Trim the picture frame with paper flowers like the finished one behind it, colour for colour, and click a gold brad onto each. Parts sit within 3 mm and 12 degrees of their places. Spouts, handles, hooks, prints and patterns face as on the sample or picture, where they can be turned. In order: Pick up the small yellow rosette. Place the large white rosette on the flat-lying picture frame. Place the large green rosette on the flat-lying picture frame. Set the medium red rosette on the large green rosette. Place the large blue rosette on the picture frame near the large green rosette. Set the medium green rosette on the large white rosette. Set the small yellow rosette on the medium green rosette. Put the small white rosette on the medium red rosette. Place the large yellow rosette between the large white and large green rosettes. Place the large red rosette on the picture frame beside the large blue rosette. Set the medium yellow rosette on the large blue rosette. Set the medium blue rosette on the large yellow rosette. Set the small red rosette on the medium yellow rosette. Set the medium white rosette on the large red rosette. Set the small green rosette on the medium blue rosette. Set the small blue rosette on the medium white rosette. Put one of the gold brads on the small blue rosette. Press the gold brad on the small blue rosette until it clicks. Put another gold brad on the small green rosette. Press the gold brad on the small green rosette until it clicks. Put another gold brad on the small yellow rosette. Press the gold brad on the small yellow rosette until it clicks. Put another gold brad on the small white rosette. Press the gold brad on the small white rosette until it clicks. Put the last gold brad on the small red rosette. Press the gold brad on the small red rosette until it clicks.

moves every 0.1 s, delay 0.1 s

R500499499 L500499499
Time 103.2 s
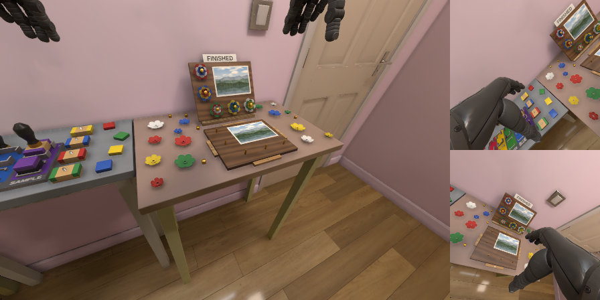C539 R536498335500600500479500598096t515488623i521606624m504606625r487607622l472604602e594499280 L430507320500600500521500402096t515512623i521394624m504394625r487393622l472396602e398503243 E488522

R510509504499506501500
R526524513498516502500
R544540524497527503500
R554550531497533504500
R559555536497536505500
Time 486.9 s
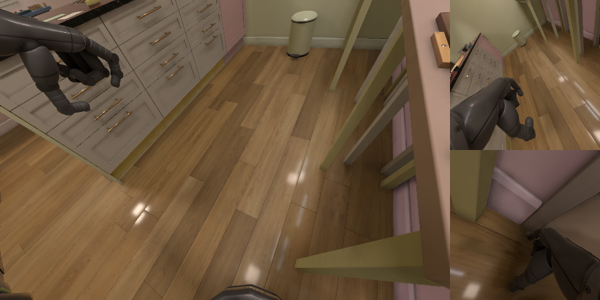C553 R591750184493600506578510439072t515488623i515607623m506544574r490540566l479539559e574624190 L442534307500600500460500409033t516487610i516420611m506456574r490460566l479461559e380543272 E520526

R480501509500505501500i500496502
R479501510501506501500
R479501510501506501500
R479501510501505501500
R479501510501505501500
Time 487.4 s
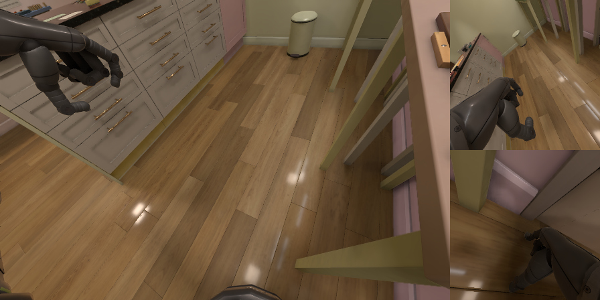C553 R582750189494600506572509432072t515488623i515607623m506544574r490540566l479539559e570624193 L442534307500600500460500409033t516487610i516420611m506456574r490460566l479461559e380543272 E520526

R481501509501505502500i501496502
R483501509501505502500
R485500508501504501500i501495502
R486501507501503501500
R489501506501502501500
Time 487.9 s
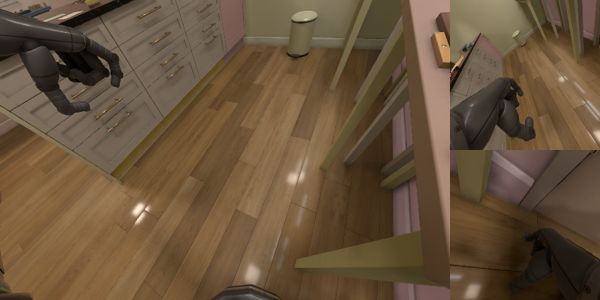C553 R574750192494600506567509426071t515488623i516605624m506544574r490540566l479539559e566625195 L442534307500600500460500409033t516487610i516420611m506456574r490460566l479461559e380543272 E520526

R491501505501502501500i500497501
R494501504
hold
R498501501
hold
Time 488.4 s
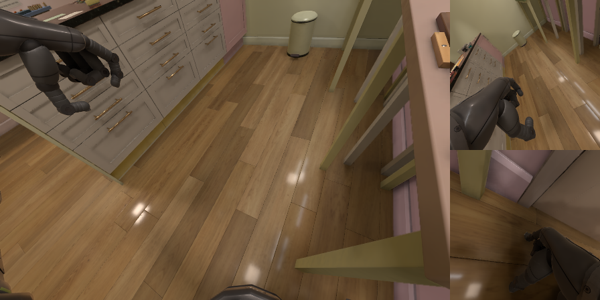C553 R572750194495600506566508425071t515488623i515605624m506544574r490540566l479539559e564625196 L442534307500600500460500409033t516487610i516420611m506456574r490460566l479461559e381542272 E520526

hold
Ri500498501
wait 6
Ri500499500
hold
hold
hold
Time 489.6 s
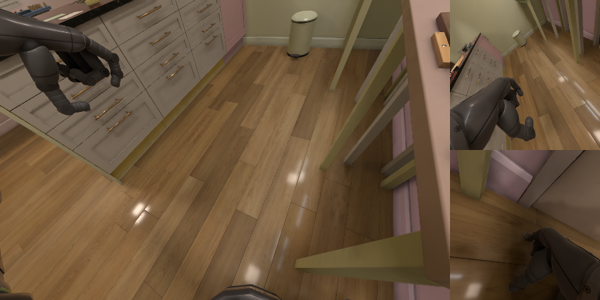C553 R572750193495600506566508425071t515488623i515604624m506544574r490540566l479539559e564625196 L442534307500600500460500409033t516487610i516420611m506456574r490460566l479461559e381542272 E520526

hold
Ri500501500
hold
Ri500501500
hold
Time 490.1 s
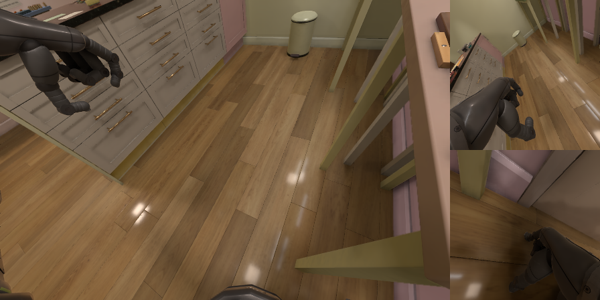C553 R572750194494600506566508425072t515488623i515606624m506544574r490540566l479539559e564625196 L442534307500600500460500409033t516487610i516420611m506456574r490460566l479461559e380542272 E520526

R499500501
R499499501
hold
R500498500
hold
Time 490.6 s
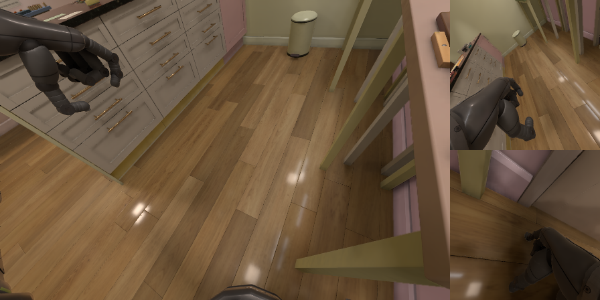C553 R571750194494600507566509425072t515488623i515606623m506544574r490540566l479539559e566625196 L442534307500600500460500409033t516487610i516420611m506456574r490460566l479461559e380542272 E520526

R501498500
R500498501
R500497500
R500496500
R501495499
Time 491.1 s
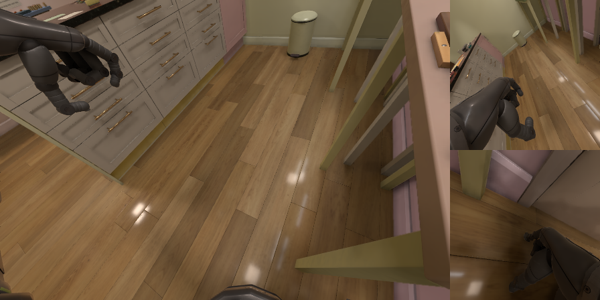C553 R571749194494600507566510425071t515488623i515605624m506544574r490540566l479539559e569624195 L442534307500600500460500409033t516487610i516420611m506456574r490460566l479461559e380542272 E520526

R500494500
R500493500t500504501
R501494499t500511501i500494501
R501496498t500516501i500489501
R503498496t500513500i500487501
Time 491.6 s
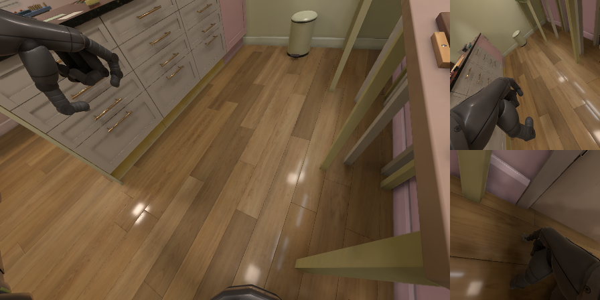C553 R571747194494600507566510425061t515496624i515601625m506544574r490540566l479539559e573623195 L442534307500600500460500409033t516487610i516420611m506456574r490460566l479461559e380542272 E520526

R504499494500499500500t500512500i500487500
R506500489500498499500t500513500i500487500
R508499487499497499500t500514500i500487500
R511498484499497499500t500505500i500488500
R512498482499496499500t500502500i500495500
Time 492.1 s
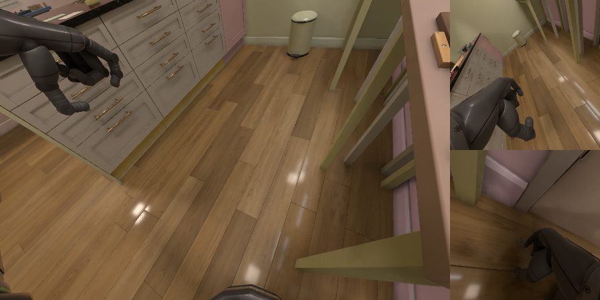C553 R575746188495600506569508428028t515517624i515578625m506544574r490540566l479539559e576622193 L442534307500600500460500409033t516487610i516420611m506456574r490460566l479461559e380542272 E520526

R513499480499496499500t500501500i500496500
R513499480498496498500t500502500
R512498482498496498500t500499500i500499500
R510498484499497499500t500502500i500497500m500500499r500500498l500500499
R509499487499497499500i499499500m501500500r499500500l500500501
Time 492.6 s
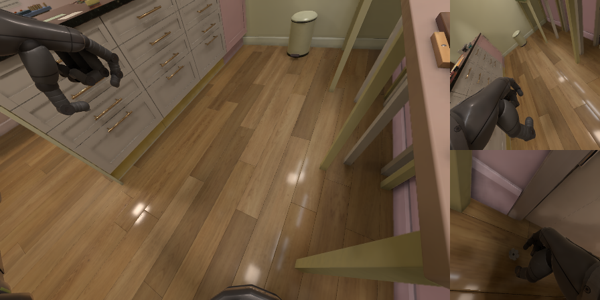C553 R581746179497600503574504432026t515517624i515574625m506544574r490540566l479539559e578622188 L442534307500600500460500409033t516487610i516420611m506456574r490460566l479461559e380542272 E520526

R507499490t501504500i500498500m500500499r500500499l500500499
R504499493t500501500i500501500m500500501r500500501l500500501
R504499495500499500500t500501500i500501500
R501500498500499500500i500501500
hold
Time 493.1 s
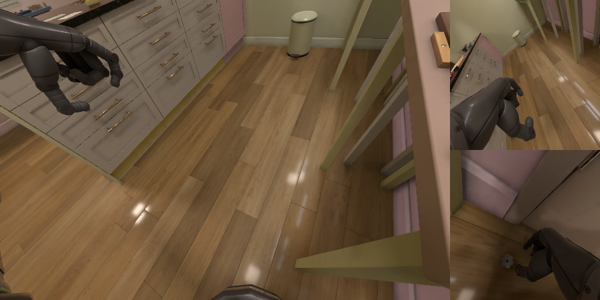C552 R584745175498600502575503434023t515520624i515574625m506543575r490540566l478539560e579622187 L442534307500600500460500409033t516487610i516420611m506456574r490460566l479461559e380543272 E520526

Ri500499500
hold
hold
hold
hold
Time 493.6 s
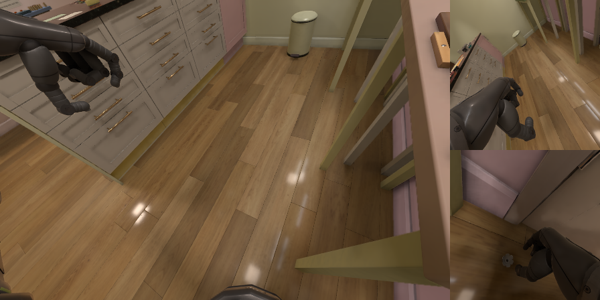C552 R584746175498600502575503434023t515520624i515573625m506543575r490540566l478539560e579622187 L442534307500600500460500409033t516487610i516420611m506456574r490460566l479461559e380543272 E520526

hold
hold
hold
hold
hold
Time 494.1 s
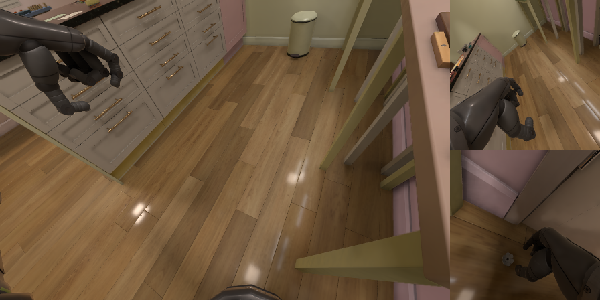C552 R584746175498600502575503434023t515520624i515573625m506543575r490540566l478539560e579622187 L442534307500600500460500409033t516487610i516420611m506456574r490460566l479461559e380543272 E520526

hold
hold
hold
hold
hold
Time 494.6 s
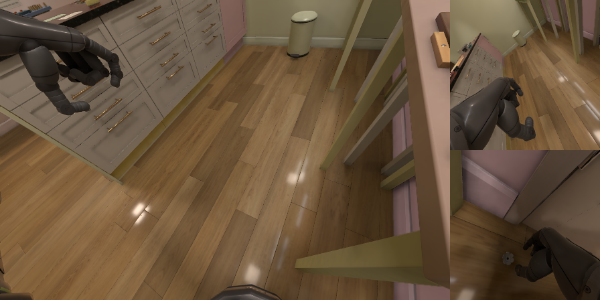C552 R584746175498600502575503434023t515520624i515573625m506543575r490540566l478539560e579622187 L442534307500600500460500409033t516487610i516420611m506456574r490460566l479461559e380543272 E520526

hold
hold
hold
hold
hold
